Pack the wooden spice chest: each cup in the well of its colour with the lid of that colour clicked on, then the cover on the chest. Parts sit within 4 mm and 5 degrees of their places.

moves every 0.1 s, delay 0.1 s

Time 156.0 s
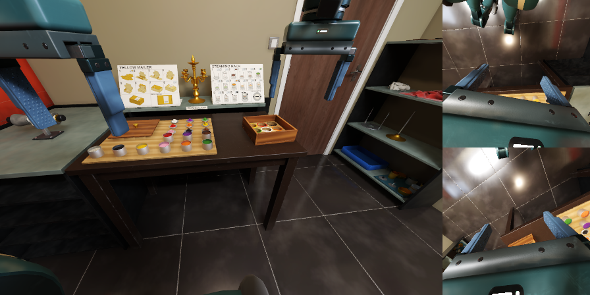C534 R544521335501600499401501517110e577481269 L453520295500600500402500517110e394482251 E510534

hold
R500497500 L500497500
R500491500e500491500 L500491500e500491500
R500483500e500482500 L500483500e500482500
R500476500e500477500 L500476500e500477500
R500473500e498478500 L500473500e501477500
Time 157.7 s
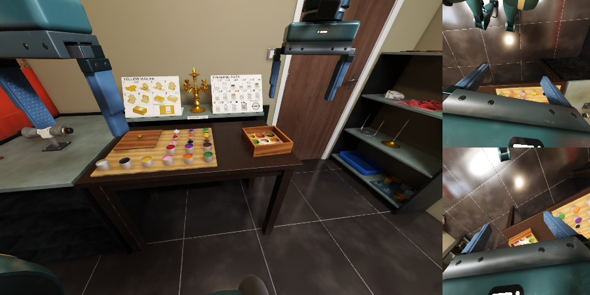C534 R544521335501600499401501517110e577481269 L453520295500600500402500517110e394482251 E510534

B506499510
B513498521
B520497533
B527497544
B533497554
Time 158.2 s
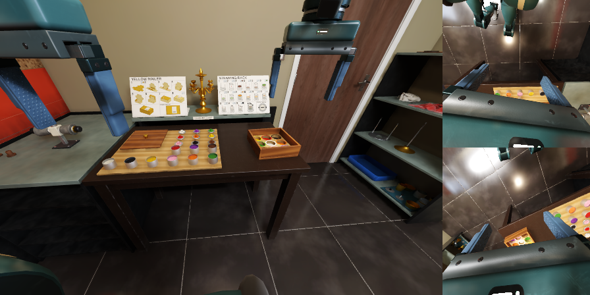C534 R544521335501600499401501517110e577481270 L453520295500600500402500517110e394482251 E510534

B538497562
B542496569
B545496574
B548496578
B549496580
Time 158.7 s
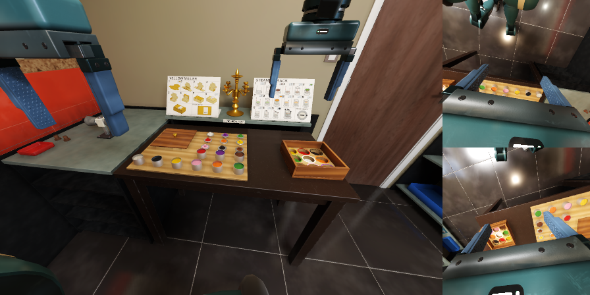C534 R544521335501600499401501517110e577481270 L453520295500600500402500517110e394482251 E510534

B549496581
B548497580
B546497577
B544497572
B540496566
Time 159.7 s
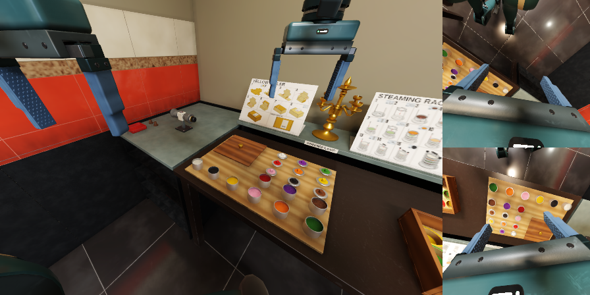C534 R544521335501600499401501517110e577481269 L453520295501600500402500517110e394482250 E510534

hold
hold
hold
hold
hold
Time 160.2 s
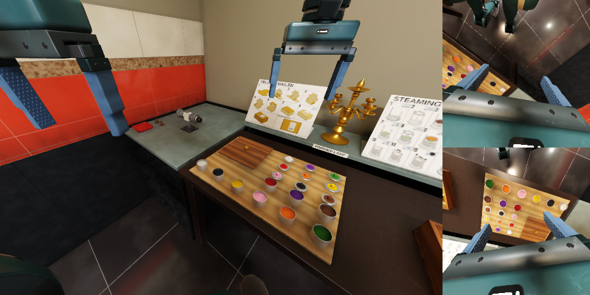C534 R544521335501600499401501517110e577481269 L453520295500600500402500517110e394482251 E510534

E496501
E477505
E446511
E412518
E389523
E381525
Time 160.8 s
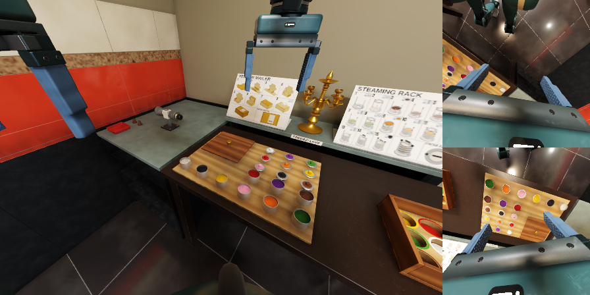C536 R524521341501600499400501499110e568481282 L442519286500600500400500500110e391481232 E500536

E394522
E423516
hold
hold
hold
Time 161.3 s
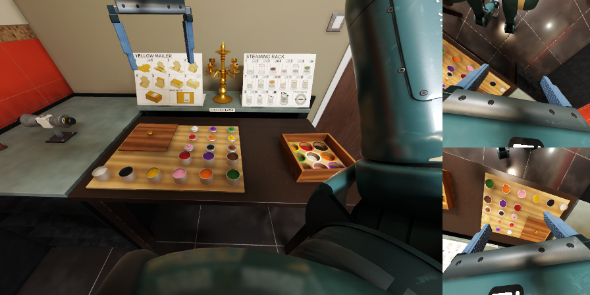C542 R467518340501600500413501451110e533478310 L421517252500600500412500452110e402479180 E471542

hold
hold
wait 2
R504507500500503500460
R508515499500507500460
R515526499500512500460
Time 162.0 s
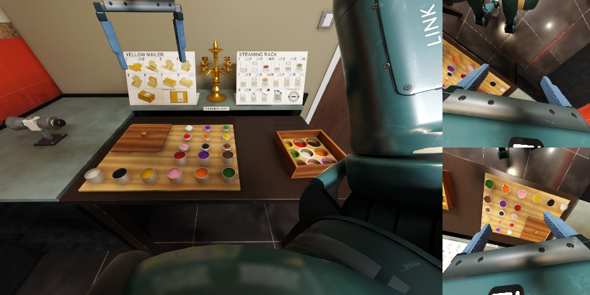C542 R465519340501600500413501451107e533478311 L420517250500600500413500450110e404479178 E470542

R520535498500517500500e529505511
R526546498500522500500e536512518
R530553498500526500500e538519521
R532556497500527500500e537521519
R531556497500527500500e534524517
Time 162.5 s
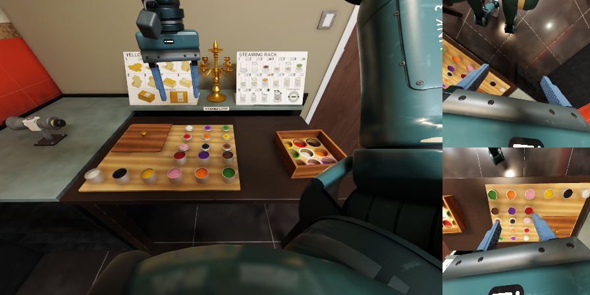C542 R476540339501600500402501482067e548483317 L420517250500600500413500450110e403479178 E470542

R531556497500527500500e533529518
R532556498500527500500e532534518
R532556498500527500500e531536516
R532557497500528500500e530539514
R531557497500527500500e529541511
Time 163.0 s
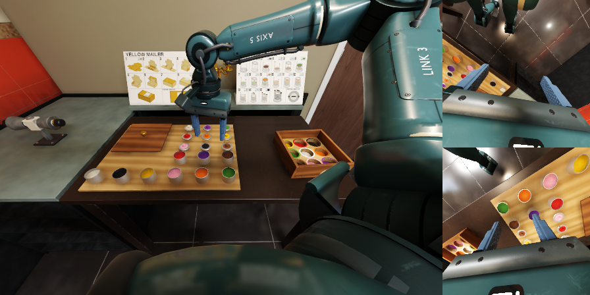C542 R493569337501600500405501531067e566498327 L420516250500600500413500450110e403479178 E470542

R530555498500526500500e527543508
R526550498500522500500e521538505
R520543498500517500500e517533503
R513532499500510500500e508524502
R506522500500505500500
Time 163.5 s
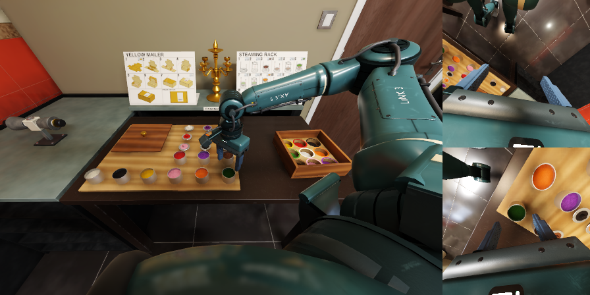C542 R507597335501600500426501567067e579519331 L420517250500600500413500450110e403479178 E470542

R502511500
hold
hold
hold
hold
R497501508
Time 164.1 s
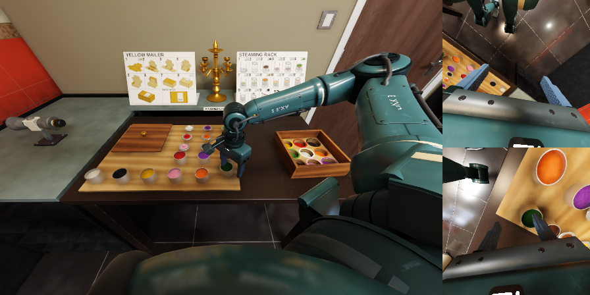C542 R509603335501600500429501570067e580523331 L420517250500600500413500450110e403479178 E470542

R493502516500501500500
R491503521
R492503520
R495502512
hold
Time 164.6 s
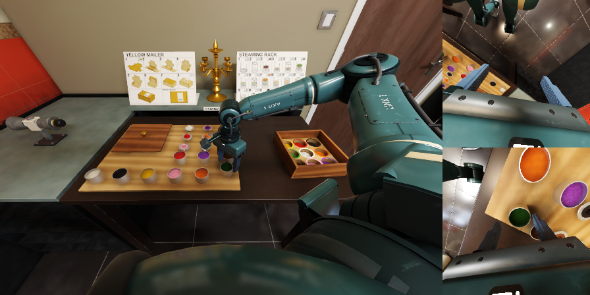C542 R506604343501600499430501571067e576523333 L420517250500600500413500450110e403479178 E470542

hold
hold
hold
R501504500
R501509500
R500513500
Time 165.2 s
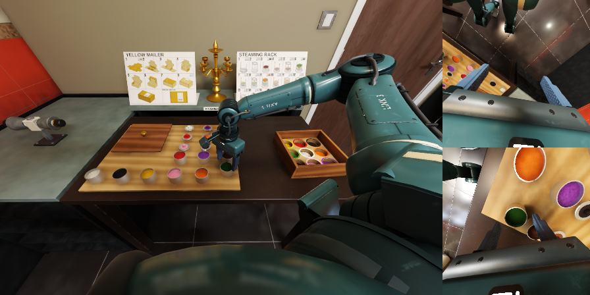C542 R506605344501600500430501571067e575524333 L420517250500600500413500450110e403479178 E470542

R499514500
R500511501
R500506500
R500502500
hold
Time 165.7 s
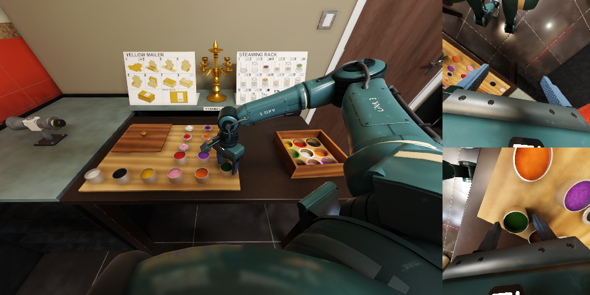C542 R506610344501600500430501571067e574526334 L420517250500600500413500450110e403479178 E470542

hold
R500500500500500500474
hold
hold
hold
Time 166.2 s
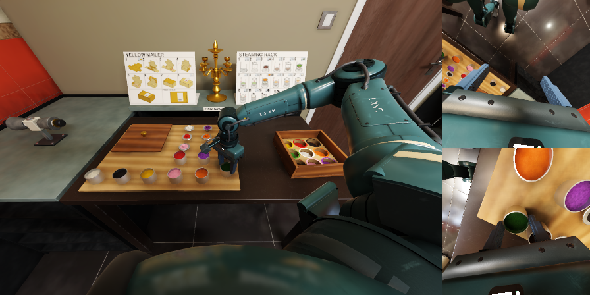C542 R506611344501600500430501571051e574526334 L420517250500600500413500450110e403479178 E470542

hold
hold
R500496500
R500489500
R503478501e508489495
R509467502e515485491
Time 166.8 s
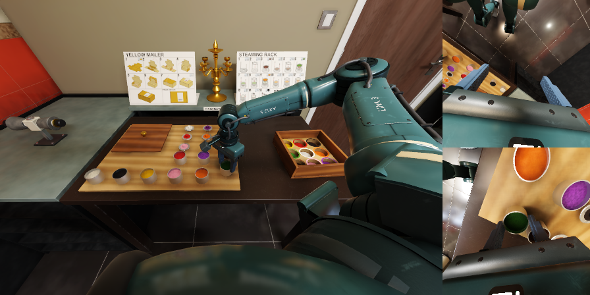C542 R506607344501600500430501571050e574525334 L420517250500600500413500450110e403479178 E470542

R518462506500499500500
R530464510
R543473513500499500500
R554483516500499500500
R560492519500498499500
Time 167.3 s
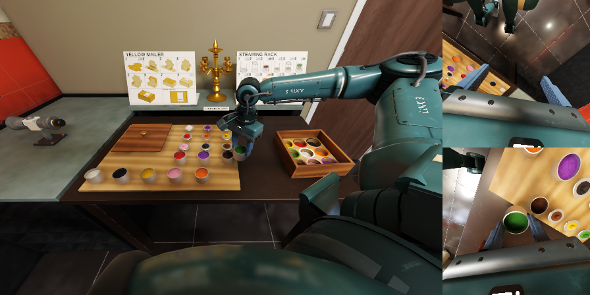C542 R521590349500600500428500570050e589522326 L420516250500600500413500450110e404479178 E470542

R562497519
R562499519500499499500
R563500520500499500500
R563501520500498500500
R562501520500498499500
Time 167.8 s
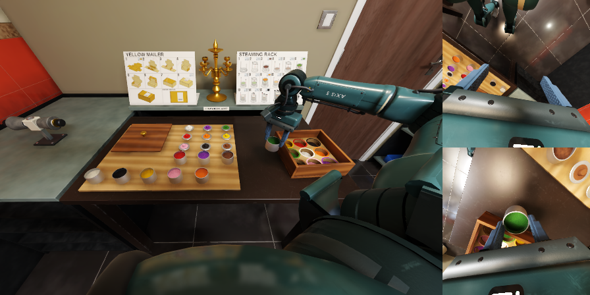C542 R553589359499600500427500568050e608533310 L420516250500600500413500450110e403479178 E470542

R558501519
R551503516500499499500
R539506512
R525509508
R512508505
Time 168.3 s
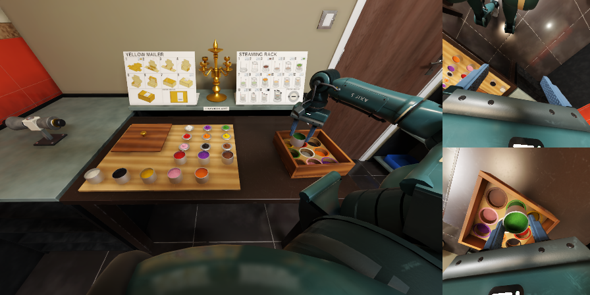C542 R579591367500600499425500566050e614539301 L420516250500600500413500450110e403479178 E470542

hold
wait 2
R500500500
hold
hold
R497504500
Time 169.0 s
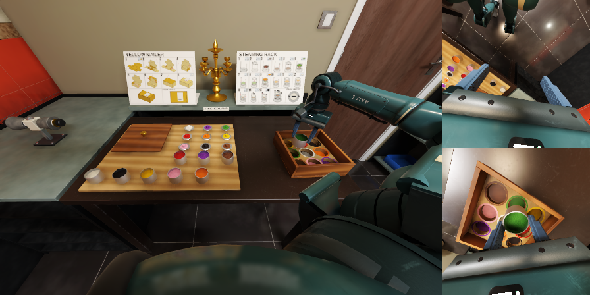C542 R581592368500600500425501566050e614539301 L420516250500600500413500450110e404479178 E470542

R494509499
R495518499
R498524499
R500523500
R500516500
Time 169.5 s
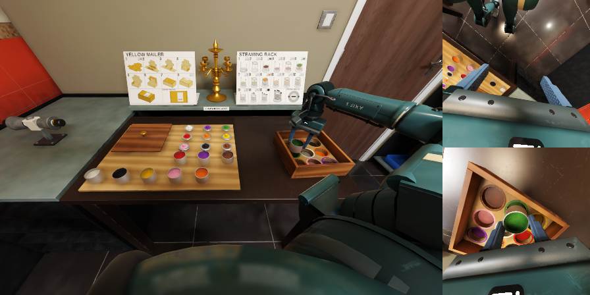C542 R579601367500600499425501566050e614539301 L420516250500600500413500450110e404479178 E470542

R500508500
hold
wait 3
R500501500
R500503501
R500505501
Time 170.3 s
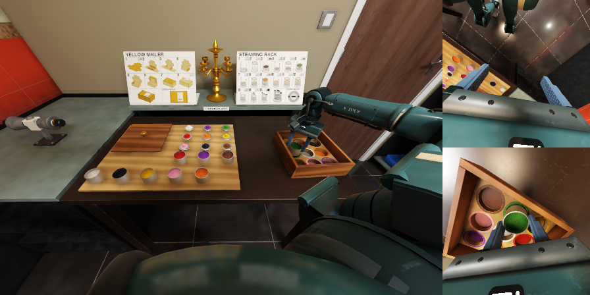C542 R579604367500600500425500566050e614539302 L420516250500600500413500450110e404479178 E470542

R499505500
R500506500
R500506500
R500506500
R500505500
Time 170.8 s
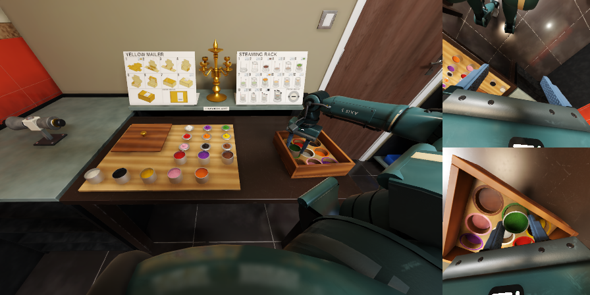C542 R579607368500600500425500566050e613539302 L420516250500600500413500450110e404479178 E470542

R500505500
R500506500
R500505500
R500503500
hold
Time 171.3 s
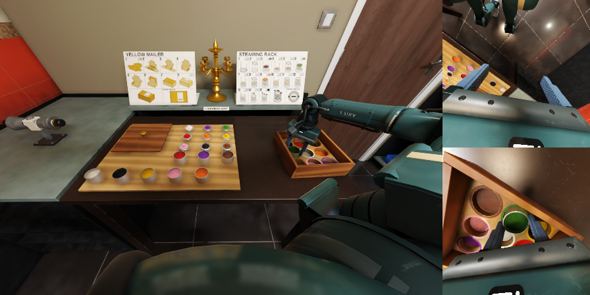C542 R579610368500600499425500566050e613539303 L420516250500600500413500450110e404479178 E470542

hold
R500499500500500500510
R500500500500500500506
R500500500
R500495500
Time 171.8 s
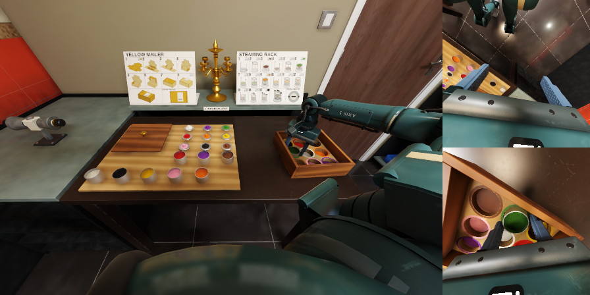C542 R579610368500600499425500566056e613539303 L420516250500600500413500450110e404479178 E470542

R500487500
R499478500
R498469499
R489468498
R477474497
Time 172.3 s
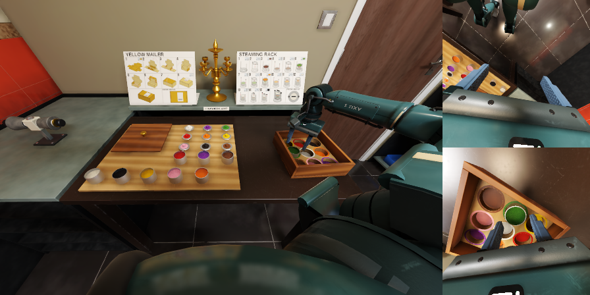C542 R578599368500600500425500566056e614539302 L420516250500600500413500450110e403479178 E470542

R461484496500501500500
R447492494
R438497493500501500500
R435499492500502500500e474482530
R434500492e469480532
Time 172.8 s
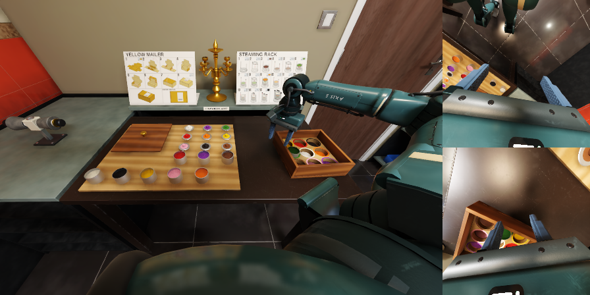C542 R553593364501600500426501568056e608535310 L420516250500600500413500450110e404479178 E470542

R434499492500502501500e463481533
R434501492e460483531
R435504492500502501500
R443510493
R454516494
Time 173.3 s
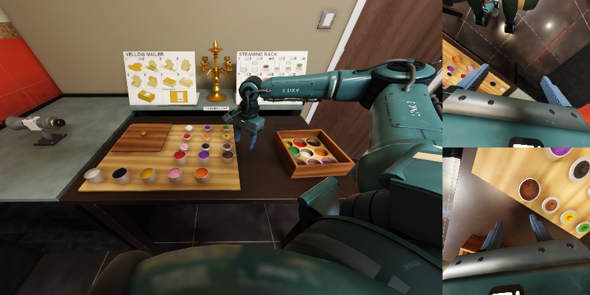C542 R519594360501600500429501570056e588525327 L420516250500600500413500450110e404479178 E470542

R470519496
R485519499
R495514500
R500507500500501500500
hold
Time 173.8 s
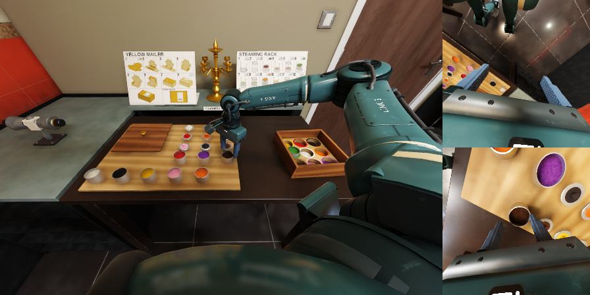C542 R508603358500600500429500570056e576526333 L420516250500600500413500450110e404479178 E470542

hold
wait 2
R499500501500500500510
R499501502
R498503503
R498507504
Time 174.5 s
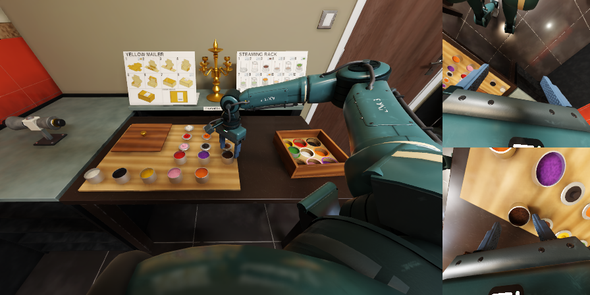C542 R508603359500600500430501571066e575526334 L420516250500600500413500450110e404479178 E470542

R498511504
R499514503
R500514501
R500511500
R500507500
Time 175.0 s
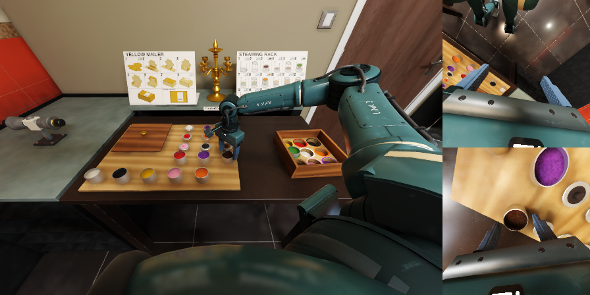C542 R507609360501600499430501571066e573529335 L420516250500600500413500450110e404479178 E470542

hold
hold
hold
R500500500500500500474
hold
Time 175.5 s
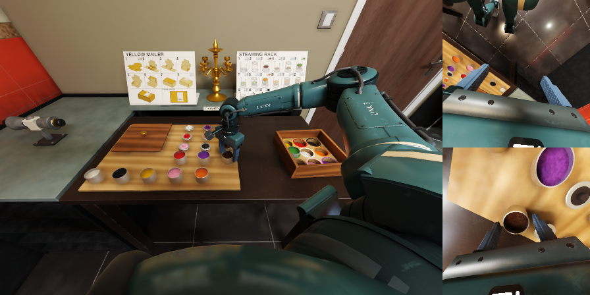C542 R507611360500600500430501571066e573529335 L420516250500600500413500450110e404479178 E470542

hold
hold
hold
hold
R500496500
R500488500
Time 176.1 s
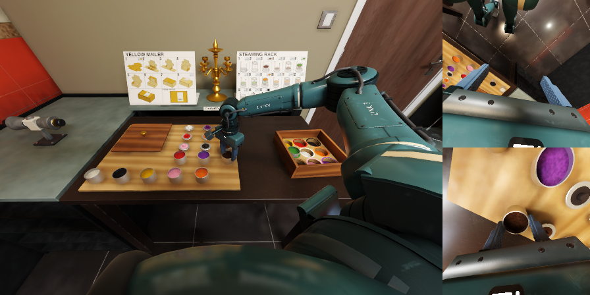C542 R507610360500600499430501571051e573529335 L420516250500600500413500450110e404479178 E470542

R502477499e507488496
R507466499
R517461498500499500500
R529463496
R542471494500499500500
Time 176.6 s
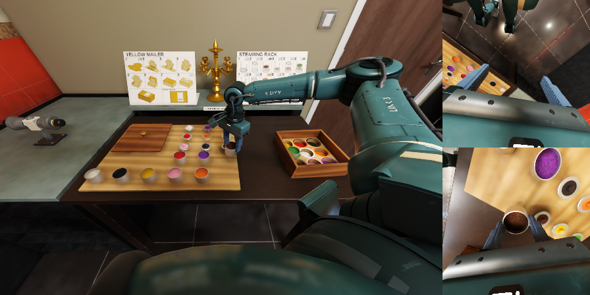C542 R512596360500600500429500570051e578525332 L420516250500600500413500450110e404479178 E470542

R554481493500498500500
R562490492
R564497492499498499500
R565500492499498499500
R566501492500498499500
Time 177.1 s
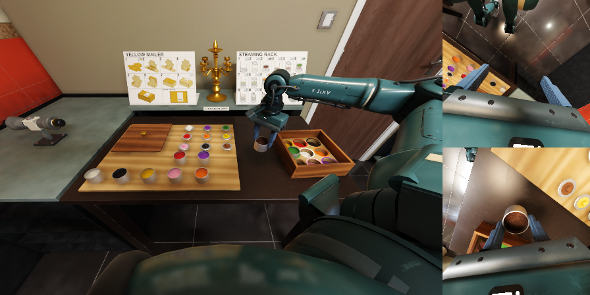C542 R542588356500600500427500568051e602530316 L420516250500600500413500450110e403479178 E470542

R565501491500498500500
R563501491500498500500
R557506493499498499500e517527463
R547512494e511522471
R532521496500499499500
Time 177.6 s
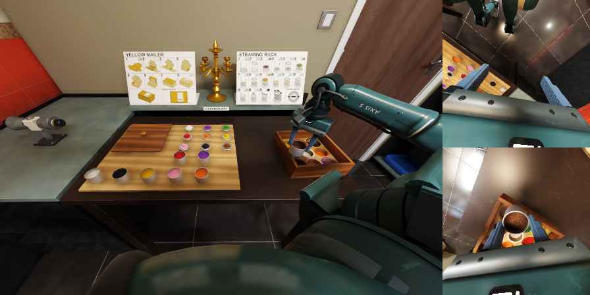C542 R573590352499600499424500565051e618544294 L420517250500600500413500450110e403479178 E470542

R518530498
R507531500
R502525501
R501516500
hold
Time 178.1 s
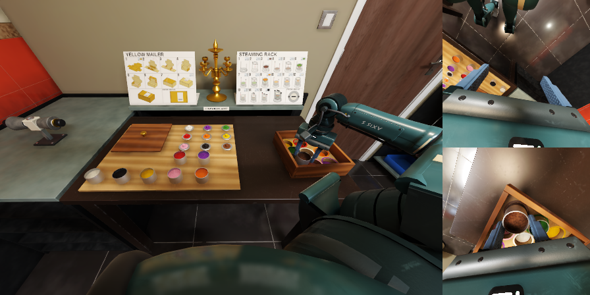C542 R580603351500600499424500565051e620547287 L420516250500600500413500450110e403479178 E470542

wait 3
R500500500
hold
hold
R499501500
R499503500
R499505501
R499505501
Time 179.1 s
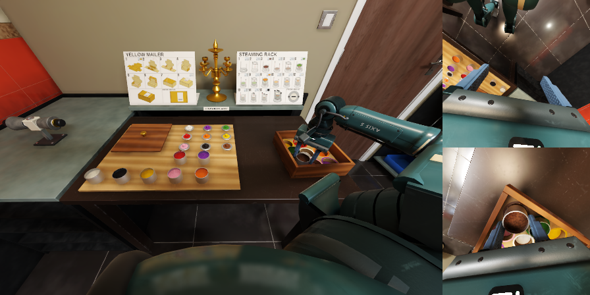C542 R580605351500600500424500565051e620547287 L420516250500600500413500450110e403479178 E470542

R500505500
R500506500
R500506500
R500505500
R500505500
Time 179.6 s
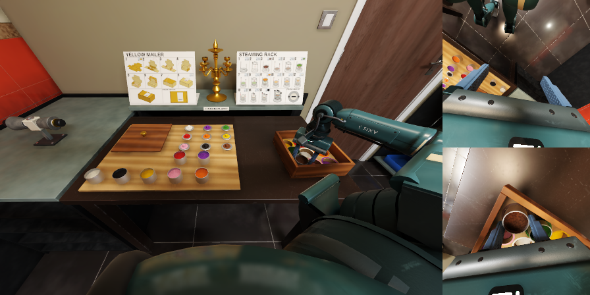C542 R580608351500600500424500565051e620547288 L420516250500600500413500450110e403479178 E470542

R500506500e500504499
R500505500
R500503500
hold
hold
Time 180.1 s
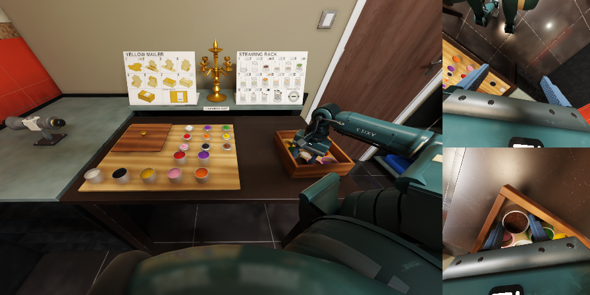C542 R580610351500600500424500565051e619547288 L420516250500600500413500450110e403479178 E470542

R500500500500500500510
R500500500500500500506
hold
hold
R500498500
